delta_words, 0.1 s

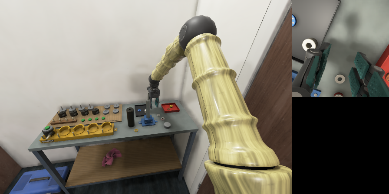R 64 551 805, 0 100 1, 95 0 31, 44. Head -25 31. Camera 618, 0 51 86, 100 0 0

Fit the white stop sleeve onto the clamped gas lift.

R left 44 near 13 ccw 1
